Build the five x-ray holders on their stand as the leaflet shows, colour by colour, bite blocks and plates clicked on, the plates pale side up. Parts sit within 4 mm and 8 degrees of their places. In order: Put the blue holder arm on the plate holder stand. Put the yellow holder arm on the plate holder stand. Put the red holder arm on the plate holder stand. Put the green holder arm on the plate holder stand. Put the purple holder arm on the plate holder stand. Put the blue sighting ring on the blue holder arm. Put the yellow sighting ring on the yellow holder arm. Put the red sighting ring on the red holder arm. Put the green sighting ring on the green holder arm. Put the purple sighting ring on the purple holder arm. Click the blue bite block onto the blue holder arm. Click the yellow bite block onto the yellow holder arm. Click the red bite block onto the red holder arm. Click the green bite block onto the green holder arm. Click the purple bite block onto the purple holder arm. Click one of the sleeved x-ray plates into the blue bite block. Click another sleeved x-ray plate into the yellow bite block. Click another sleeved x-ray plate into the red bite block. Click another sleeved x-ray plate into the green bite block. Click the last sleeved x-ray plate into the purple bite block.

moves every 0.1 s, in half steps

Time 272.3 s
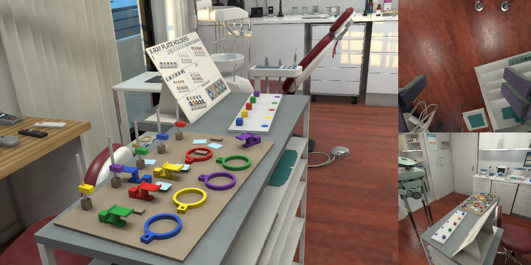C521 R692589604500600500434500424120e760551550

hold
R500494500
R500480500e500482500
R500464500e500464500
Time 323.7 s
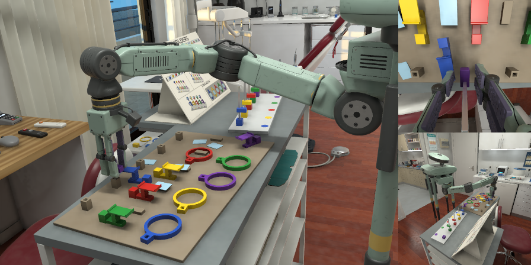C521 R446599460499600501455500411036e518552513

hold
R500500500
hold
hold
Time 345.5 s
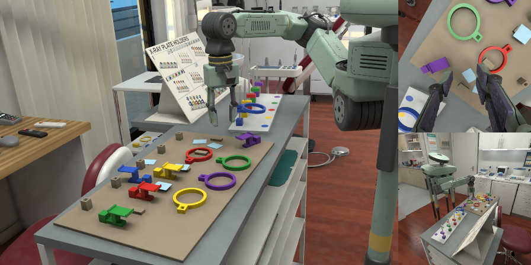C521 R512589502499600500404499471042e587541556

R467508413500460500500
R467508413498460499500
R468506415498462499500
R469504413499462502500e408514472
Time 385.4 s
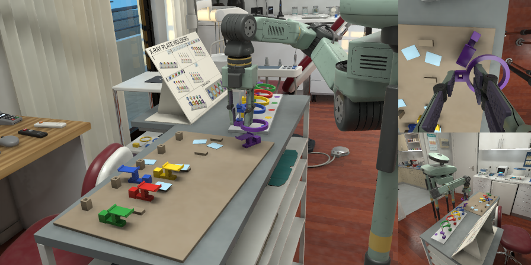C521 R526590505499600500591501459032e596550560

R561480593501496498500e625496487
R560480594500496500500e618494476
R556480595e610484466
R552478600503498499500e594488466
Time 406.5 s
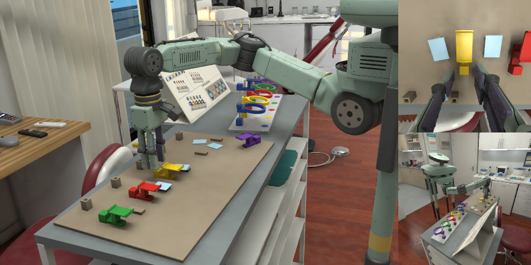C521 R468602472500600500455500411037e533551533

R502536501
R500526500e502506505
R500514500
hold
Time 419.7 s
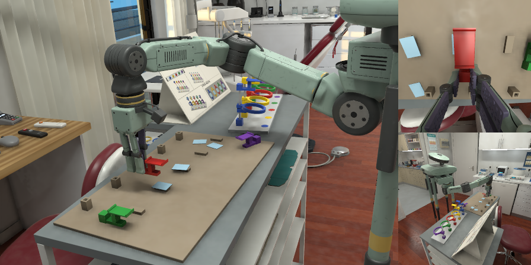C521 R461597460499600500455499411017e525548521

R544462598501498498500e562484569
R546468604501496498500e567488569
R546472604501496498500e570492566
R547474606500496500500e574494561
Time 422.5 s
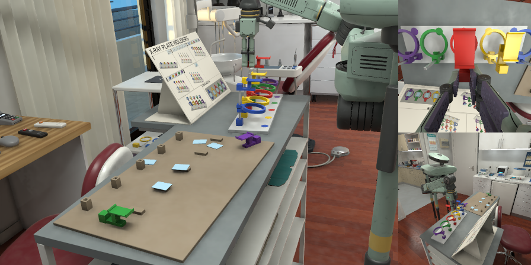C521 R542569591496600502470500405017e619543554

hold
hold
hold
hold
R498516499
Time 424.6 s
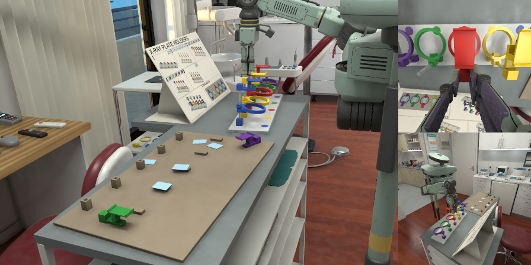C521 R541576592496600502469501405017e620547555

hold
R500500500
R500508500
R500514500
R500512500
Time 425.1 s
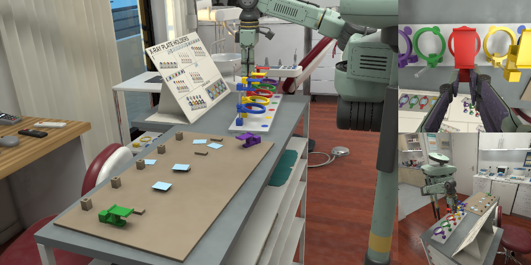C521 R541578591496600502469501405017e621548555

R500504500500500500519
hold
hold
hold
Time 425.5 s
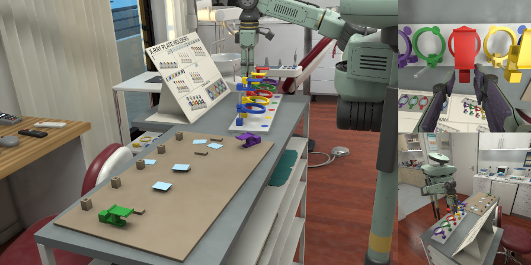C521 R541578591496600502469501405034e621548555

hold
hold
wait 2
R501474498
R499448493e488470493
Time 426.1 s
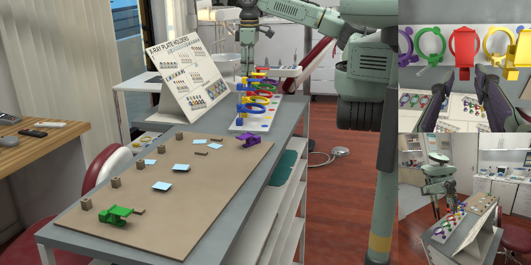C521 R541574591496600502469501405037e620547555

R484444470e487466490
R468458446e484470491
R454480424e483480495
R444496410e479484498
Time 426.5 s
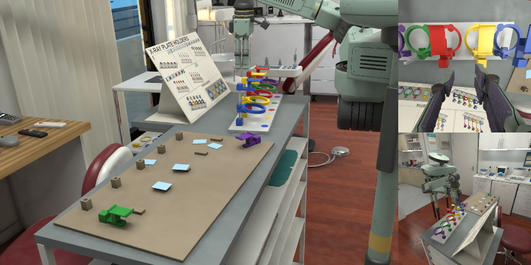C521 R536567581496600502469501405037e617541553

R443508403498502499500e476486501
R441514402e471488501
R441516402498502499500e464488502
R442518404498504499500e461486501
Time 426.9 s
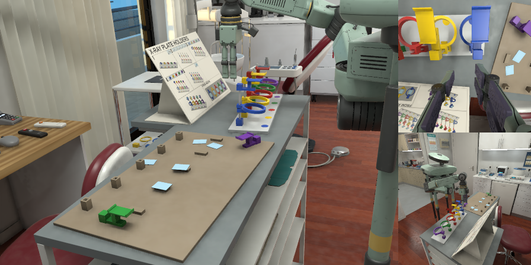C521 R522570558497600502467501405037e611538553

R442516404e454484500
R441518402e445490501
R440518404497504501500e433510511
R439518401e424512510
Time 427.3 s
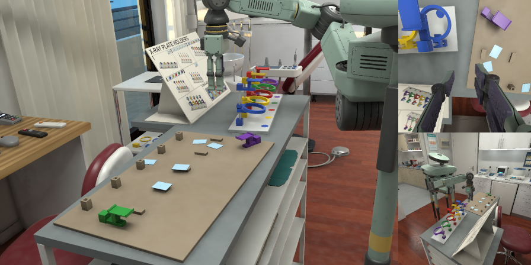C521 R512573540498600502465501406037e599536554

R439516401500504500500e423498498
R441518402e417502496
R442516404498502499500e413512496
R440518404497504501500e410508488
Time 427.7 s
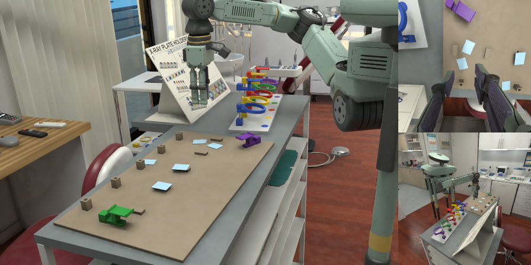C521 R498577517499600501463501407037e581537553

R441518402497504501500e406512482
R441516402e401518478
R442518404498502499500
R440518404500504500500
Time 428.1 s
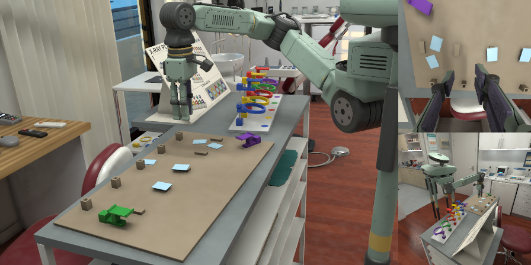C521 R486581496499600501461501408037e561539548

R443516403500504500500
R441516402e411510448
R440518404497502501500e409526447
R440518404497504501500
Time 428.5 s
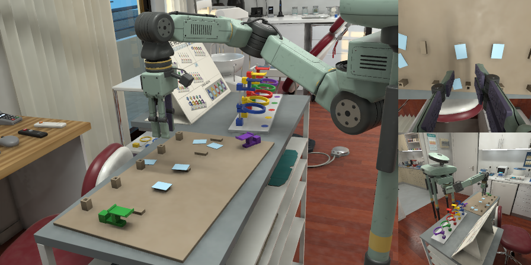C521 R474585475500600500459500409037e542541536

R439518401
R440516404499504502500
R442516406e436504419
R442518404499502502500e439502412
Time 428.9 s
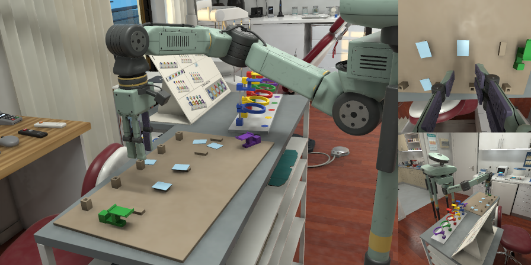C521 R462588455500600500456501410037e526544520

R441518402499502502500e442510406
R439518403e446516402
R440518406499502502500e452518398
R444520410e460520399
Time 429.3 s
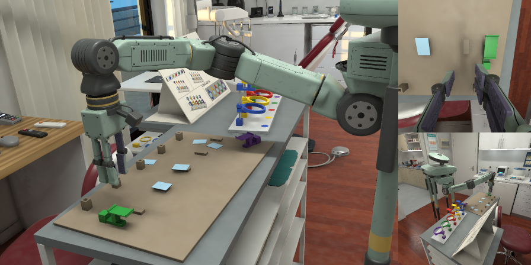C521 R451592437501600500455501411037e515546498

R455526427e470522416
R467528449499500502500e482520440
R480518474
hold
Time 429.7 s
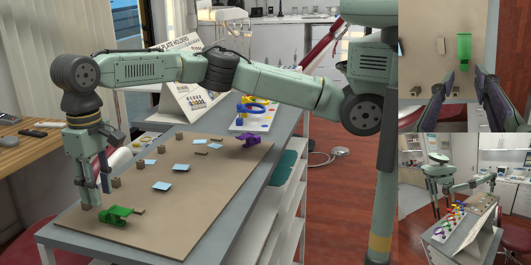C521 R444597424501600500455501411037e510550484

hold
R499500502
R499504502
R499520502
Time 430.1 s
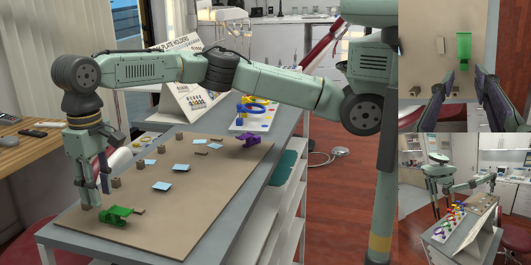C521 R444597425500600500455500411037e510551484

R501538503
R499548502
R499546502
R500538500
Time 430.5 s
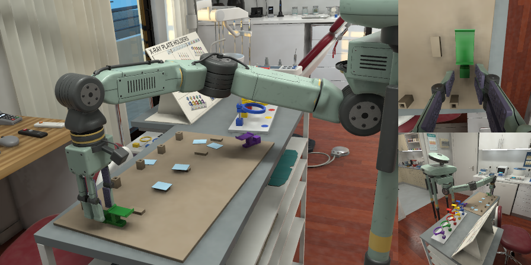C521 R444607425500600500455500411037e509555487

R500526500e500506506
R500512500
R500504500
hold
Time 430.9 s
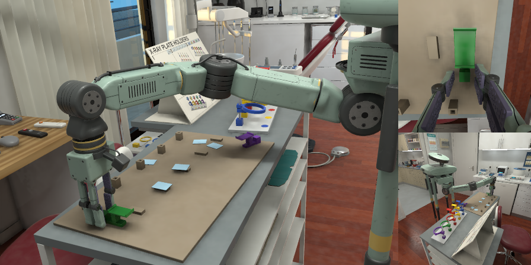C521 R444609425500600500455500411037e509556487

R500500500500500500473
hold
hold
hold
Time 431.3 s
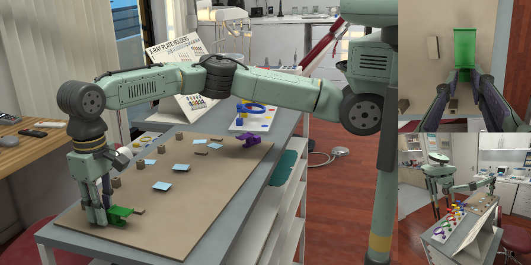C521 R444609425500600500455500411021e509556487

hold
hold
hold
hold
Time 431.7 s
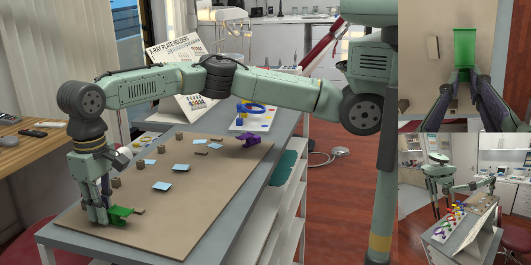C521 R444609425500600500455500411018e509556487

hold
hold
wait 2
R504478510
R512458529
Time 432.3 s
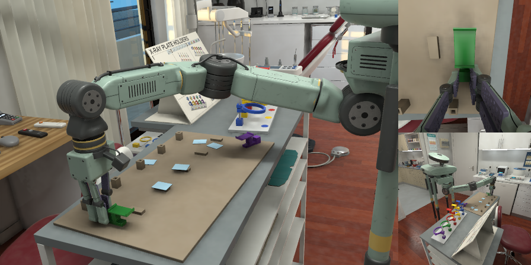C521 R444608426500600500455500411017e509555488

R526452558
R537460583e534470586
R542470598498498499500e542474598
R544472603e547478595
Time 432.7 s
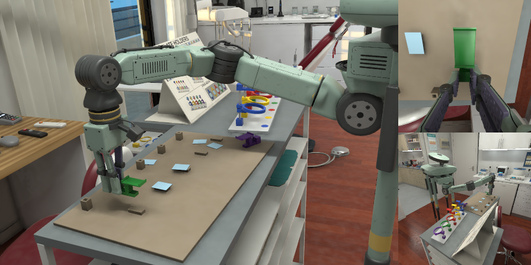C521 R451599441499600500455499411017e515549504

R547476606501498498500e550484592
R546478602e554486583
R545478601501498498500e558488578
R545476605501496498500e564490576
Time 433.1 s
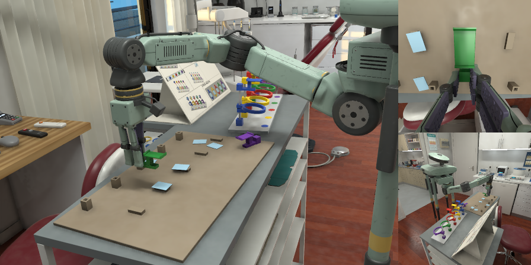C521 R460594463499600500456499410017e527546523

R544476603e564490570
R546478604503498499500e569494568
R545478601503498499500e569494559
R546478604501496498500e572498556
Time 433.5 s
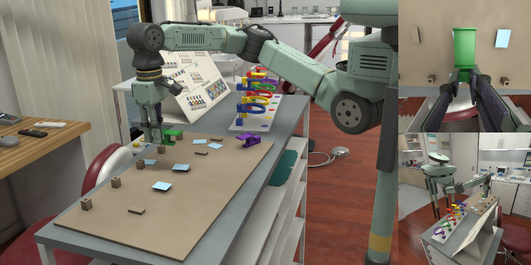C521 R469589484498600500458500409017e541545538

R545476605500496500500e574498552
R545478601e571502547
R547478600501498498500e570502540
R549478601501496498500e572502536
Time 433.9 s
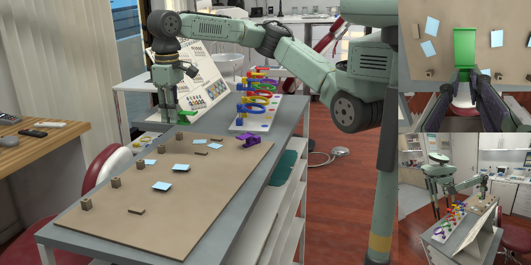C521 R479584506498600500460499408017e557545548

R550478599e571502532
R552476598502498501500e573502528
R555478597502498501500e572506526
R557476597503496499500e570506520
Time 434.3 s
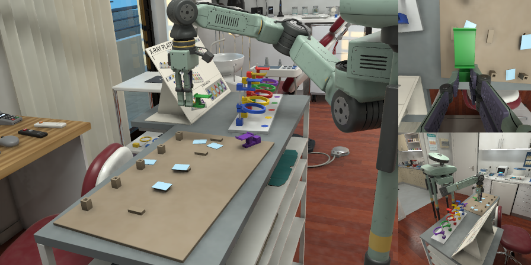C521 R488580525498600500462499407017e573546555

R558478594501496498500e567504515
R561476593e568504513
R564478592500498500500e574488505
R564478592502496501500e575476497
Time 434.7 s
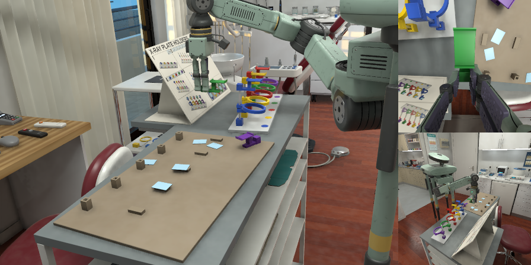C521 R502575547497600500465499406017e587546558

R564478590e567484495
R564476590e555498499
R564476590500498500500e548504500
R566476590500496500500e542502498
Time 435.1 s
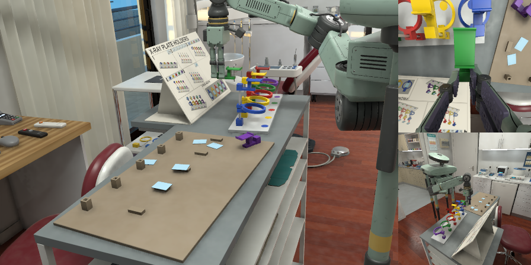C521 R516570566497600500466499406017e600545558

R564478590e541486489
R564478590503498499500e539474484
R564478590503498499500e529480488
R564478590e520492493
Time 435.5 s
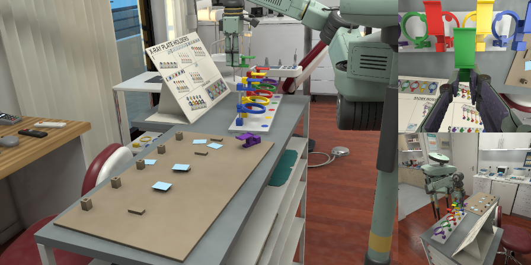C521 R529565585497600501469499405017e608541555

R566484592502498501500e512498496
R563490589e507500499
R559504583e503506503
R551518571e505510504
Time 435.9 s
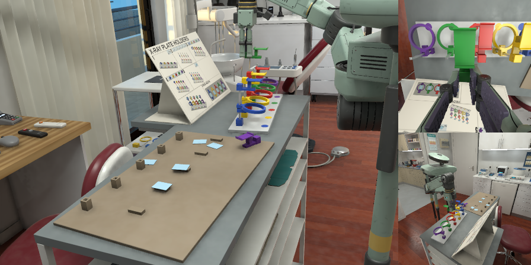C521 R541562602496600500470499405017e610542555

R536536550
R519544527
R506534511
hold
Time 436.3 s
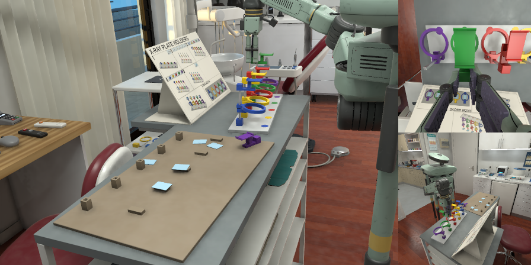C521 R548570612496600501470500405017e612546557

hold
hold
R498514499
R498528499
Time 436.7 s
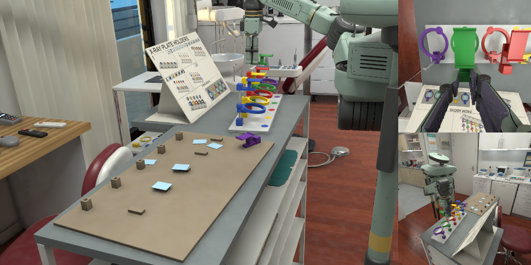C521 R547571612496600501469500405017e612547557

R500530500
R500524500
R498520499
R498520499
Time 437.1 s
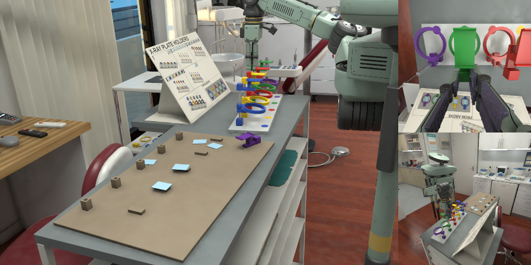C521 R547577612496600501469500405017e614550558

R500522500e509504499
R500522500
R499522502500500500500
hold
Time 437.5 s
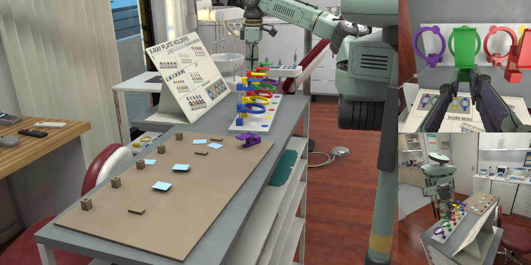C521 R547578611496600502470501405017e615550557

R498514504
R499504502
R499494502
R500486500
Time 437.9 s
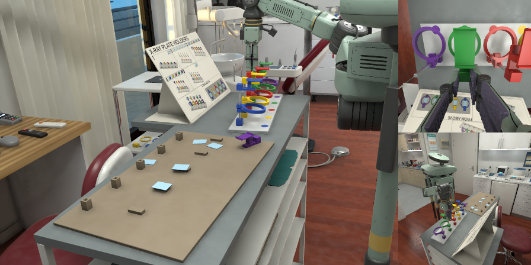C521 R547578611497600502469500405017e615550557

R500486500
hold
hold
hold
R500498500
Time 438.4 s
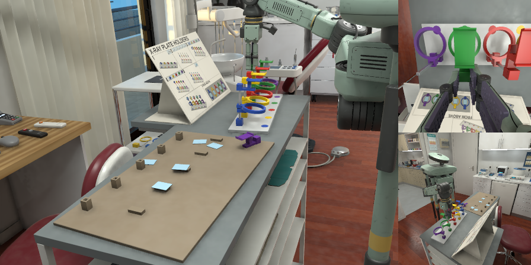C521 R547576612496600502469500405017e614549557

R500502500
R500510500
R500514500
hold
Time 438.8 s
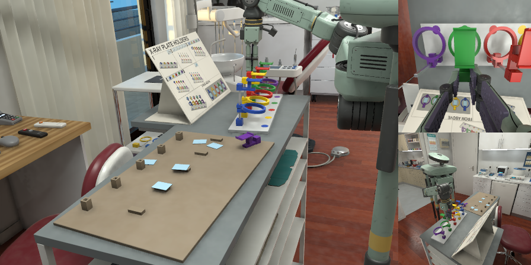C521 R547578611496600502469501405017e615550557

R500502500500500500519
hold
hold
hold
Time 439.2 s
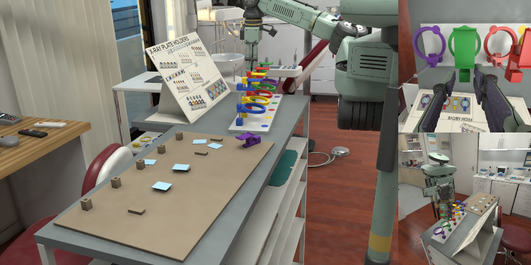C521 R547578612496600502469501405036e615550558

hold
hold
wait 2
R500470500
R499440497
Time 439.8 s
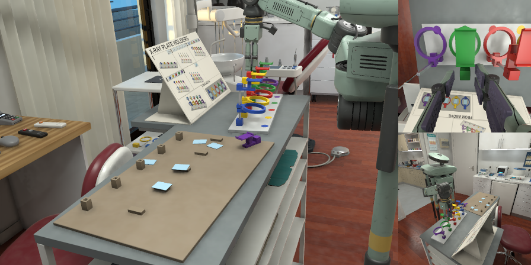C521 R547574612496600502469500405037e614549557

R495418485500498500500e475454487
R489416474500496500500e476450484
R478424458500492500500
R467446445501488498500
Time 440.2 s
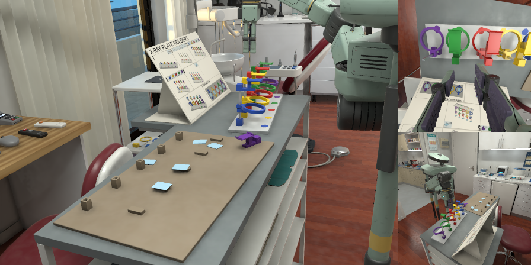C521 R545559606496600502472500404037e609540555

R456472428501480498500e494482493
R449490414498474499500e497490497
R445506408498470499500e498498499
R446516406498468499500e494506504
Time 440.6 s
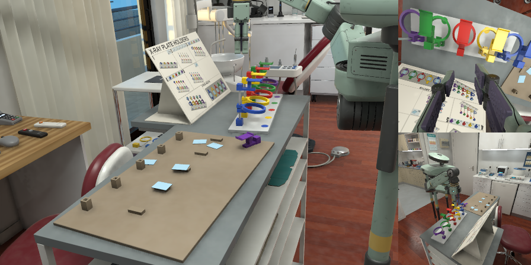C521 R534556587497600501493501400037e608538554

R452522402498466499500e495510507
R460524399498468499500e498512506
R470524394498468499500e502512505
R483526391498466499500e502512505
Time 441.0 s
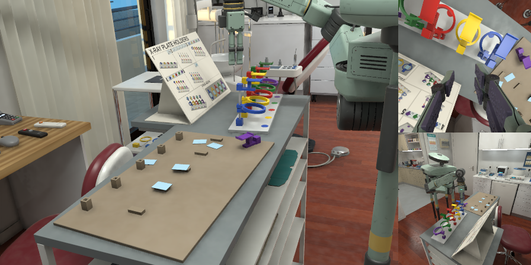C521 R526561565498600501516501401037e608539554

R496526390499466497500e507512505
R507526390496466498500e511514505
R517524392496466498500e514514504
R528526392498466499500e516516504
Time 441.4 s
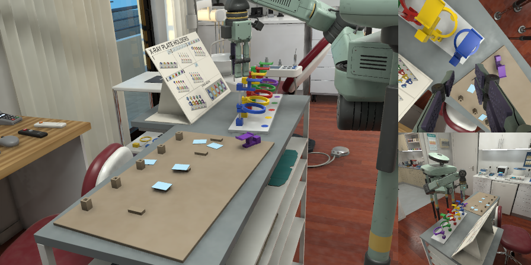C521 R529566542499600501540501408037e610542555

R532532396499466497500e516516504
R532542403497468497500e510520506
R526556416496474498500e520510500
R524570428498480499500e526500494
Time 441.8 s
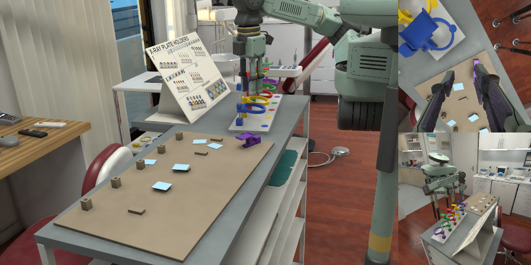C521 R535576523500600501558501418037e613544556

R519584443498488499500e522508498
R515592459e512528507
R507584477e508534512
R505568489e504530510
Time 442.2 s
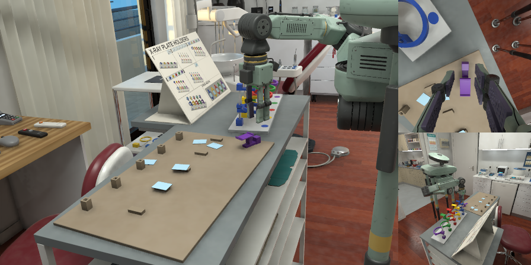C521 R538594516500600501561500420037e617548556

R502536496e502518505
Re502506501
R500500500
hold
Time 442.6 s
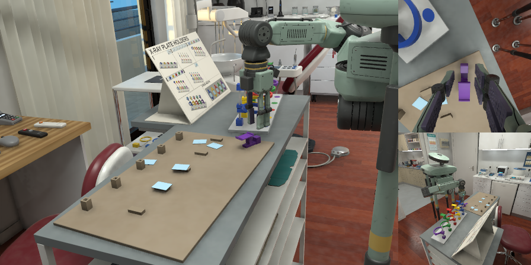C521 R538597516500600500561500420037e617550557

R500504500500498500500
R499520502
R499538502
R500548500
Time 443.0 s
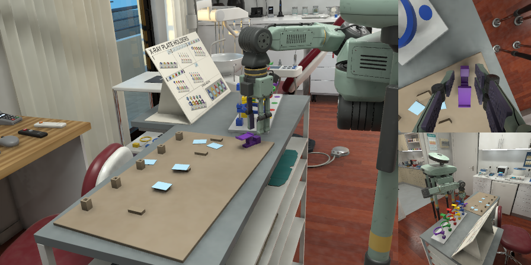C521 R538602516500600500561500421037e617552558

R499546497
R500534500e501510503
R500524500
R500512500
